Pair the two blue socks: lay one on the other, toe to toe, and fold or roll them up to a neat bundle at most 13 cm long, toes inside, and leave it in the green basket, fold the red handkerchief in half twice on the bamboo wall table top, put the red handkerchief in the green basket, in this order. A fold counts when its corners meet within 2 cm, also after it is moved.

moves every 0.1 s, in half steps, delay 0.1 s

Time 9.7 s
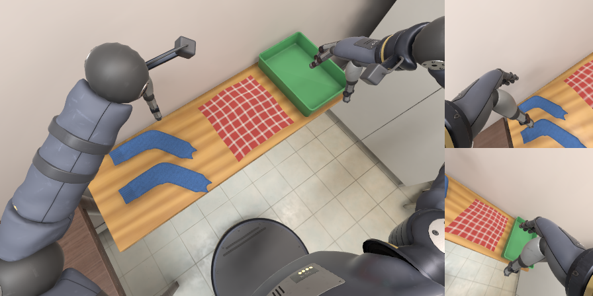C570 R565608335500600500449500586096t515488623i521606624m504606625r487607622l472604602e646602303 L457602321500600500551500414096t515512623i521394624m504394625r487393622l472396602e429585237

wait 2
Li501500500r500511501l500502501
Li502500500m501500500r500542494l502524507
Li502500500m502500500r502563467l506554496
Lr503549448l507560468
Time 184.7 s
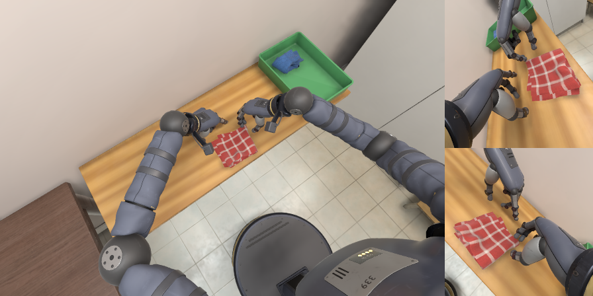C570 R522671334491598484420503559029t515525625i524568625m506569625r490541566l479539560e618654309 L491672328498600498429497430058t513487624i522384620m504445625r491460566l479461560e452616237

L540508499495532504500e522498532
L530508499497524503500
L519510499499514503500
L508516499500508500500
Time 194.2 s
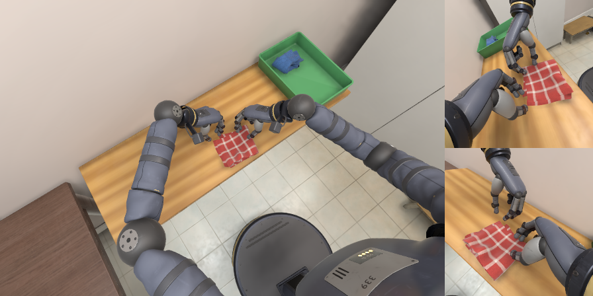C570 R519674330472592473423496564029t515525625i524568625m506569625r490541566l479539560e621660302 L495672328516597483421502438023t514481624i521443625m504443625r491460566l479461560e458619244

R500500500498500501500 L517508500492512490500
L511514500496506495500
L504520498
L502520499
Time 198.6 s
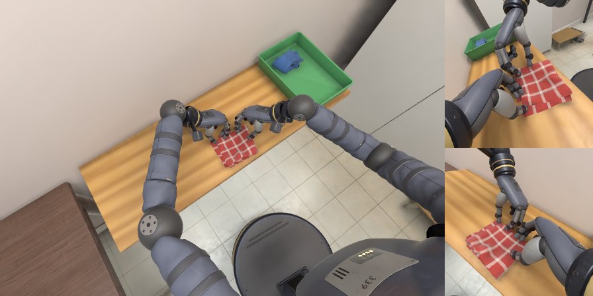C570 R519674329472592472423496564029t515525625i524568625m506569625r490541566l479539560e621661302 L498679328520595477417504445022t514481625i521442625m505444624r491460566l479461560e466624251

L503504501491500510500t500502499m496490502
L503502501492500512500t500501499m496492504e505482513
L502504499493500509500m497497503
L500504500m500502502
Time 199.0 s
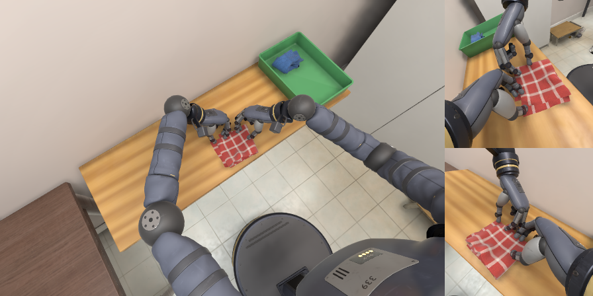C570 R519674329472592472423496564029t515525625i524568625m506569625r490541566l479539560e621661302 L499678328513595471417494445026t514482624i521442625m501440624r491460566l479461560e467621253

Lt500500501m502505501
Lm503507500
Lm502504501
Lm502499502
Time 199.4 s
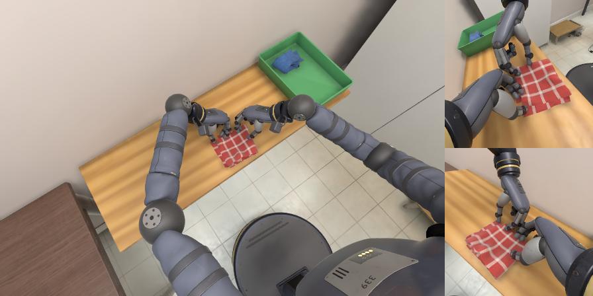C570 R519674329472592472423496564029t515525625i524568625m506569625r490541566l479539560e621661302 L499679328512595471417493445022t514482625i521442625m504448624r491460566l479461560e468620254

L500500500500500500500m501491504
Lm500489503
Lm498490502
Lm497491501
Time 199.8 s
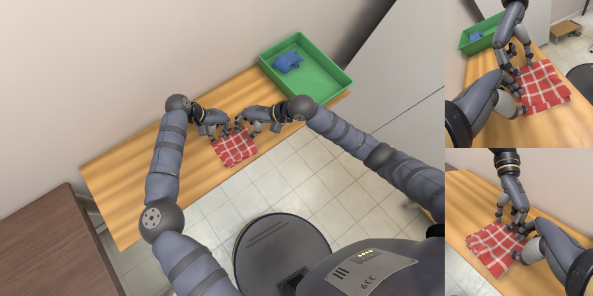C570 R519674329472592472423496564029t515525625i524568625m506569625r490541566l479539560e621661302 L499678328512595471417494445024t514482625i521442625m505444625r491460566l479461560e468620254

Lm496490502
Lm496492502
L500504500m497494503
L500508500m499499502
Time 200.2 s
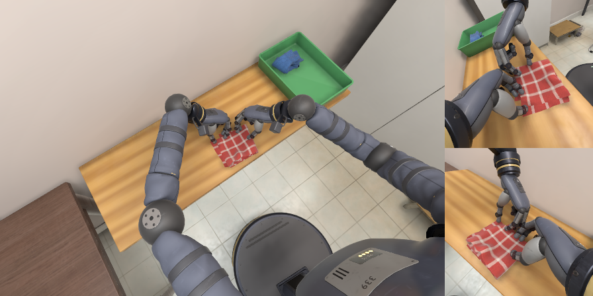C570 R519673329472592472423496564029t515525625i524568625m506569625r490541566l479539560e621661302 L499678328512595471417494445026t514482625i521442625m501439625r491460566l479461560e468620254

L500510500m502503501
Lm503506501
L497510497m503507500
Lm502504501
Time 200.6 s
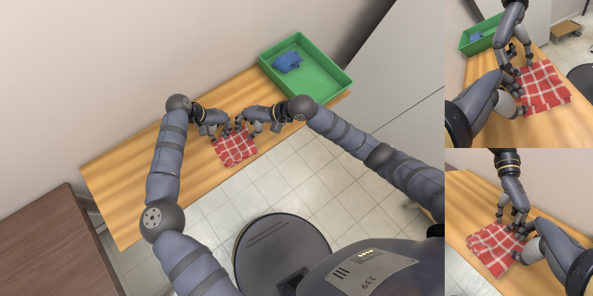C570 R519674329472592472423496564029t515525625i524568625m506569625r490541566l479539560e621661302 L499678328512595471417494445023t514482625i521442625m504446624r491460566l479461560e468621254

Lm501497503
L499506498t500505499m501491503
Lm500489503
L499506498498500501500m499490503
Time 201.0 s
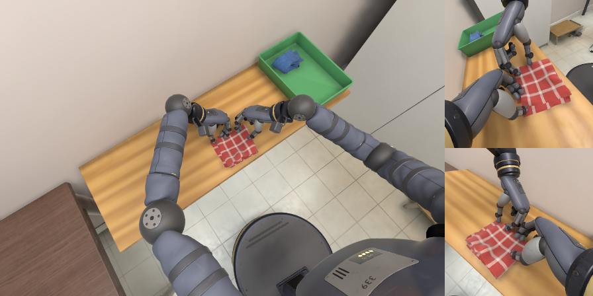C570 R519674329472592472423496564029t515525625i524568625m506569625r490541566l479539560e621661302 L499679328512595471417494445024t514484624i521442625m505448624r491460566l479461560e468621254

Lt500501500m498488504
Lm497487505
Lm497486505
Lm498486505
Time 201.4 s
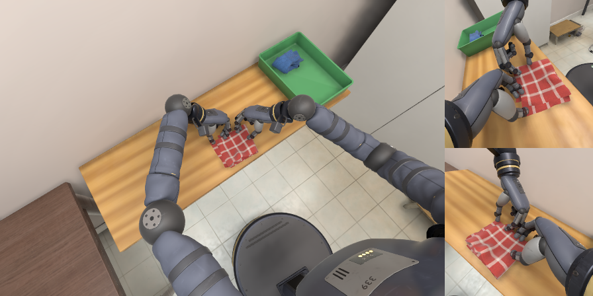C570 R519673329472592472423496564029t515525625i524568625m506569625r490541566l479539560e621661302 L499679328512595471417493445028t514486624i521442625m504444624r491460566l479461560e468621254

Lm500487505
Lm502489504
Lm503491504
Lm503493504
Lm502495503
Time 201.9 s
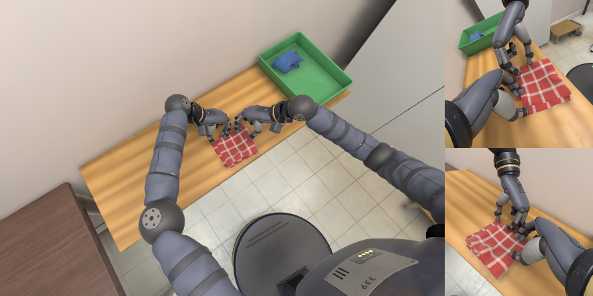C570 R519674329472592472423496564029t515525625i524568625m506569625r490541566l479539560e621661302 L498678328512595471417494445029t514486624i521442625m506442624r491460566l479461560e468620254

Lm500497503
L503508497499500498500m498498503
L500508496502500488500m497498503
L496510495503500481500m497497503
L494512496505500481500m497494503
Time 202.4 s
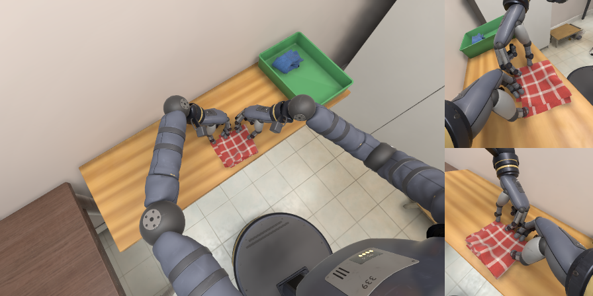C570 R519673329472592472423496564029t515525625i524568625m506569625r490541566l479539560e621661302 L499678328517595473417499445028t514486624i521442625m504445625r491460566l479461560e468621253

L492512497504500483500m498491504
Lm500488504
Lm502487504
Lt499502500m503486504
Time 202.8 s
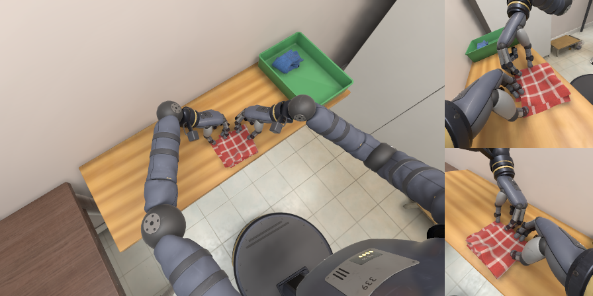C570 R519673329472592472423496564029t515525625i524568625m506569625r490541566l479539560e621661302 L498678328526593475417509445028t514485624i521442625m504443625r491460566l479461560e468625252

L502512499499500498500m504487504
Lt498501501m503491504
Lt499499501m500497503
Lt500487501m497503500
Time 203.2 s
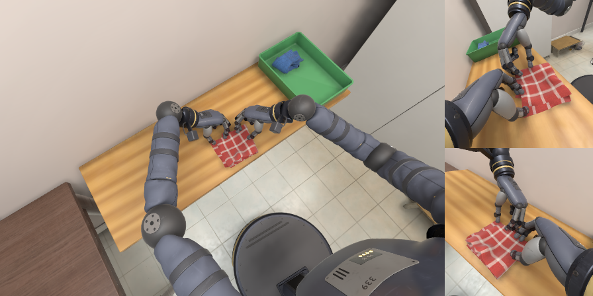C570 R519673329472592472423496564029t515525625i524568625m506569625r490541566l479539560e621661302 L498678328527593476417510445032t515486624i521442625m507435627r491460566l479461560e468625252

Lt499487502m497509499
Lt498488501m497510498
Lt498485499m498509498
Lt499478496m499510497
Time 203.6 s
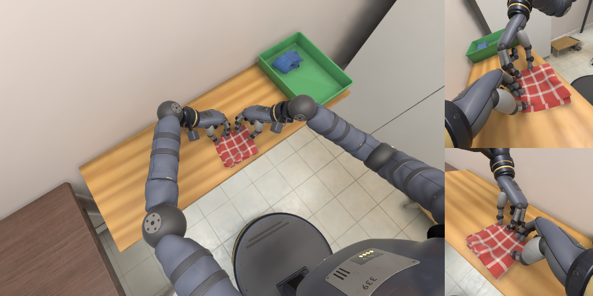C570 R519673329472592472423496564029t515525625i524568625m506569625r490541566l479539560e621661302 L499678328527593475417510445017t515474626i521442625m504443626r491460566l479461560e468625252

Lt500474493m500510496
Lt502486496
L495510498t502503500m501503499
Lt501507502m501499502
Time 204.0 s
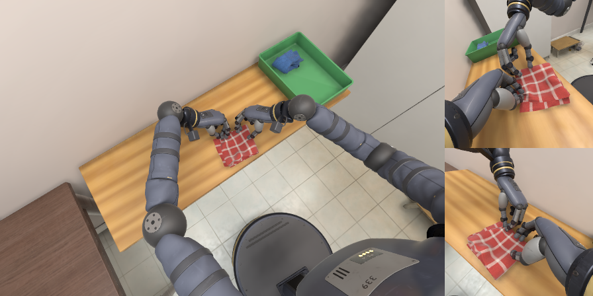C570 R519674329472592472423496564029t515525625i524568625m506569625r490541566l479539560e621661302 L499679328527593475417510445000t515455623i521441625m503451623r491460566l479461560e468625252

Lt501507502m501494504
Lt500505501m502489505
Lm502486505
Lm502486505
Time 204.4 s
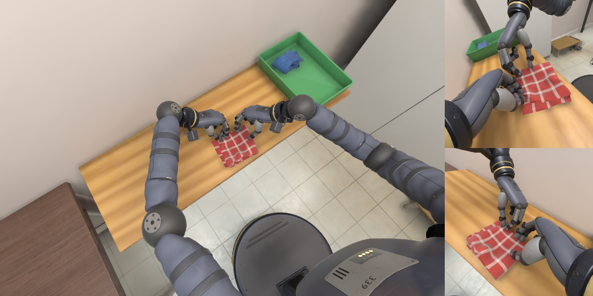C570 R519673329472592472423496564029t515525625i524568625m506569625r490541566l479539560e621661302 L498679328527593476417510445000t516461624i521442625m505449624r491460566l479461560e468625252

Lm499486505
Lm497487505
Lt500497500i499511496m499487504
Lm501488504
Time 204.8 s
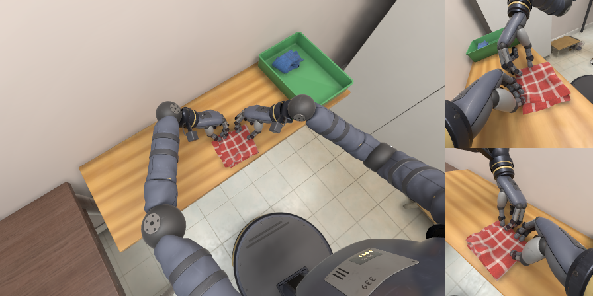C570 R519673329472592472423496564029t515525625i524568625m506569625r490541566l479539560e621661302 L498679328527593475417510445004t516462624i521443625m504444625r491460566l479461560e468625252

Lm503489504
Lm504491504
Lm504494503
Lm502498502
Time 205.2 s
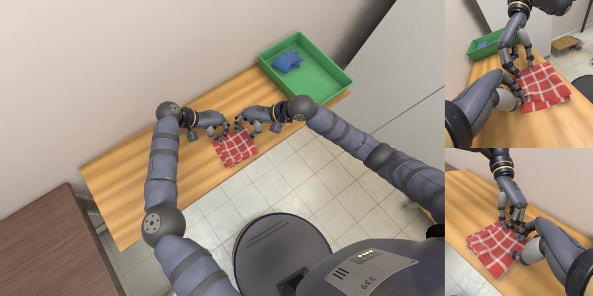C570 R519674329472592472423496564029t515525625i524568625m506569625r490541566l479539560e621661302 L498679328527593476417510444002t516461625i521448623m507441625r491460566l479461560e468625252

Lm499502501
Lm497505500
Lm497508499
Lm498509497
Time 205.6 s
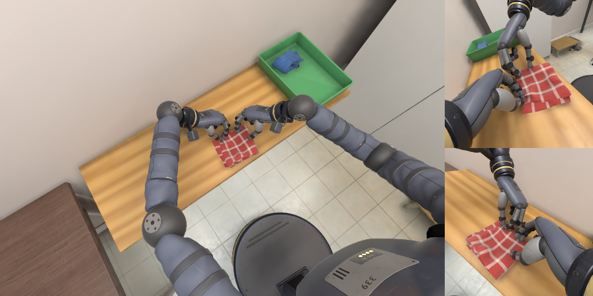C570 R519673329472592472423496564029t515525625i524568625m506569625r490541566l479539560e621661302 L499678328528593475417510445001t516462625i521448623m506443626r491460566l479461560e468625252

Lm498508496
Lm499503497
Lm500496499
Lm500494502
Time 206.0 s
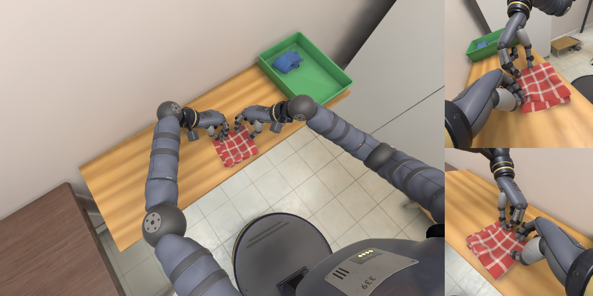C570 R519673329472592472423496564029t515525625i524568625m506569625r490541566l479539560e621661302 L499679328528593475417510445000t516461625i521448623m504451622r491460566l479461560e468625252

Lt502490496i500507496m500493503
hold
Li499508496m499495503
Li499509495m499494504
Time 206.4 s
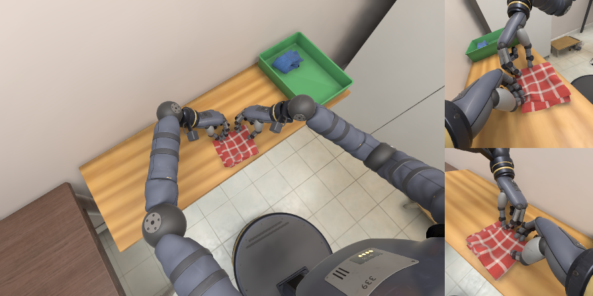C570 R519673329472592472423496564029t515525625i524568625m506569625r490541566l479539560e621661302 L498679328527593475417510445000t516461624i521447623m504445623r491460566l479461560e468625252

Li499510495m498493504
Lm499492504
Lm499491504
Li499510495m500490505
hold
Lm500489505
hold
Lm500488505
Lm499488505
L502508499m498487505
L502504499
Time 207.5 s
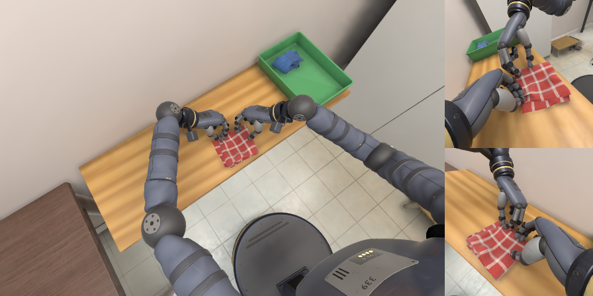C570 R519673329472592472423496564029t515525625i524568625m506569625r490541566l479539560e621661302 L498679328527593475417510445000t516460624i521447623m505444624r491460566l479461560e468625252

L500500500m497488504
L497498497m498492504
L491500495m500497502
L489500494m501503501
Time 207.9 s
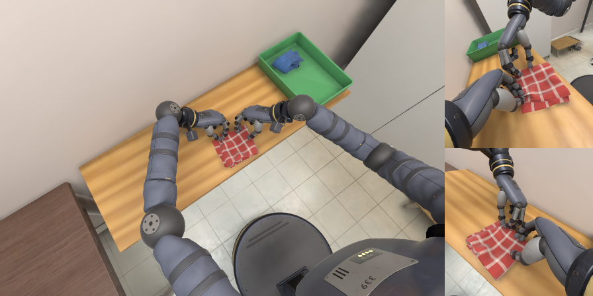C570 R519674329472592472423496564029t515525625i524568625m506569625r490541566l479539560e621661302 L498678327527593475417509445004t516461624i521447623m502436627r491460566l479461560e467625251

L491502493m501504500
L494502496
Lm500501500
Lm500501501
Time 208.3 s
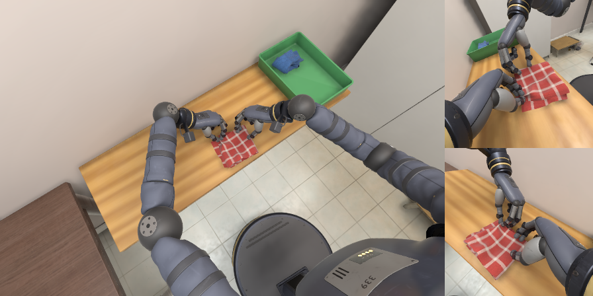C570 R519674329472592472423496564029t515525625i524568625m506569625r490541566l479539560e621661302 L496678326527593475417510445003t516461624i521447622m503438628r491460566l479461560e466625251

hold
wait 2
Lt499512500i504487503m503498495
L499502498t499520500i504478503m504490494
Lt499521500i504476503
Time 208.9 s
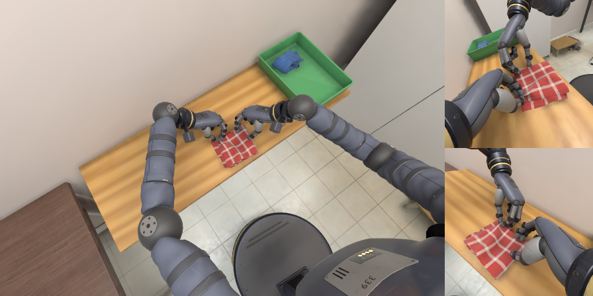C570 R519674329472592472423496564029t515525625i524568625m506569625r490541566l479539560e621661302 L496678326527593475417509445010t516465624i523442624m505438626r491460566l479461560e466625251

Lt499509501i501491501m501494500
Lt500500501i499501500
Li499504500
Li499503500m499501501
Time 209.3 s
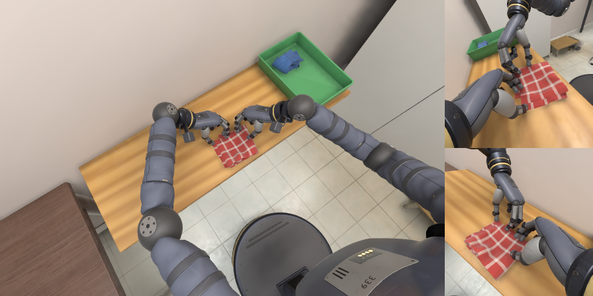C570 R519674329472592472423496564029t515525625i524568625m506569625r490541566l479539560e621661302 L496678326527593475417509445035t515479625i524428626m507429625r491460566l479461560e466625250

hold
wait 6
L500494500
L500482500
L500472500
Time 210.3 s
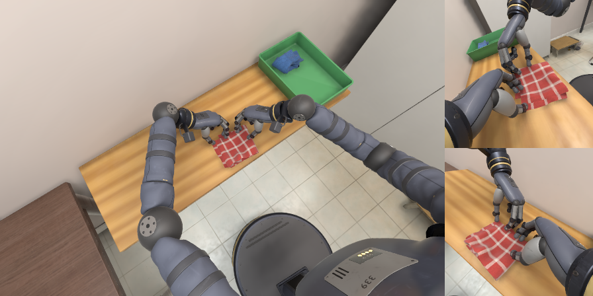C570 R519674330472592472423496564029t515525625i524568625m506569625r490541566l479539560e621661302 L496677326527593475417509445032t515477625i524430626m506430626r491460566l479461560e466624250

L499470498
L499478498
L500488500
hold
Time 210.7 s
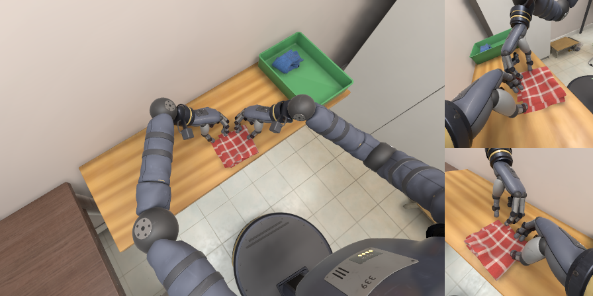C570 R519674329472592472423496564029t515525625i524568625m506569625r490541566l479539560e621661302 L496672326527593475417509445032t515477625i524430626m506430626r491460566l479461560e464622250

hold
hold
Re508492510
Re523472530
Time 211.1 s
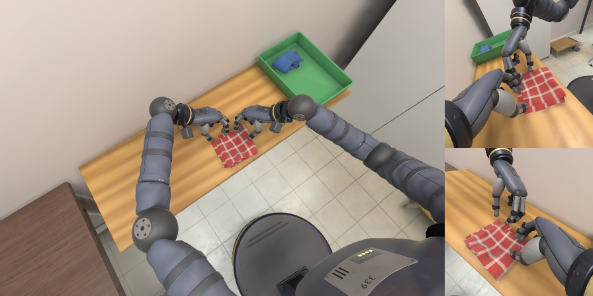C570 R519674329472592472423496564029t515525625i524568625m506569625r490541566l479539560e621661302 L496671326527593475417509445032t515477625i524430626m506430626r491460566l479461560e464622250

Re531454544
Re532448547
Re527446545
Re523444540
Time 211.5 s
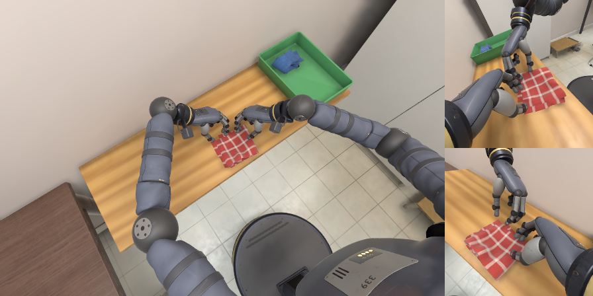C570 R519674330472592472423496564029t515525625i524568625m506569625r490541566l479539560e627652310 L496671326527593475417509445032t515477625i524430626m506430626r491460566l479461560e464622250

Re518442538
Re514442535
Re511442532
Re506440530
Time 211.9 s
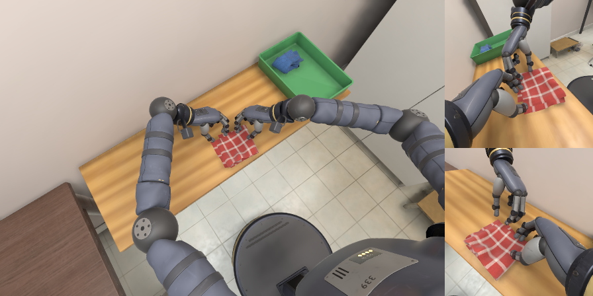C570 R519674329472592472423496564029t515525625i524568625m506569625r490541566l479539560e631640319 L496671326527593475417509445032t515477625i524430626m506430626r491460566l479461560e464622250

Re502442527
Re501458519
hold
hold
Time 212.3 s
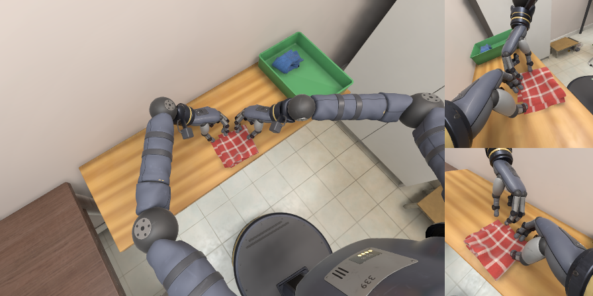C570 R519674330472592472423496564029t515525625i524568625m506569625r490541566l479539560e632628324 L496671326527593475417509445032t515477625i524430626m506430626r491460566l479461560e464622250

hold
R498492501509490496500t501504500i500499500m500499500 L503498486511502506500t500496499i500502499m500502499e474494474
R498486505521480494500t501508499i499497500m500497499r500500499l500501499 L507494469522506511500t501487497i499507498m500506498r500499499l500500499
R496482506529474491500t500503500i500499500m500498500r499500500 L507490458527506513500t500495499i500503499m500502499r500499500l500501500
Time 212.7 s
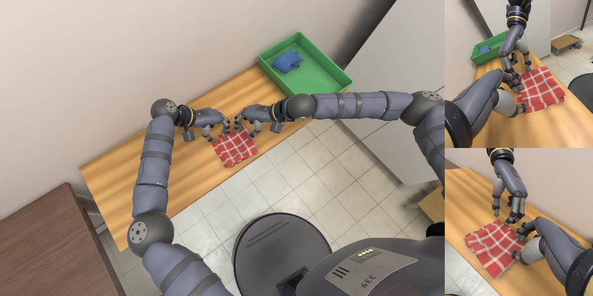C570 R519673330475594475420494560026t515527624i524568625m506568625r490541566l479539560e631627325 L496671325524595480416510446029t515475624i524431625m506431625r491460566l479461560e462622248

R498482505532470489500t500498500i500499500l500501500 L508492456527506513500t501488497i500506499m500505498r499499498l500500498
R497478508534468488500r500500501l500500501 L511494457527508513500t500502501i500498501m500500501r499500501l500500501
R497480508534468488500t500498500 L514498460526506511500t500493498i500503499m500504499r500500499l500499499
R494486507524464490500 L516504455518504508500t499507502i500498501m500498502r500500502l500500501
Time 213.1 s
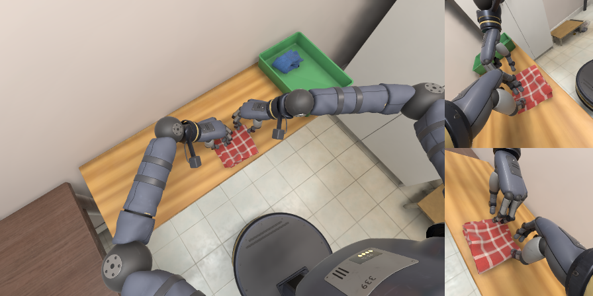C570 R518669332486599495408489538024t515527624i524566625m506567625r490541566l479540560e628621327 L498670316513599499412511453017t516467623i523435625m506435624r490460565l478461559e452622233

R493492503514460492500 L520510449508502503500r500500501
R490496502506456493500 L521516450503502501500e484500461
R487500501501454493500 L520518459e488500470
R486500502501452493500 L513510478
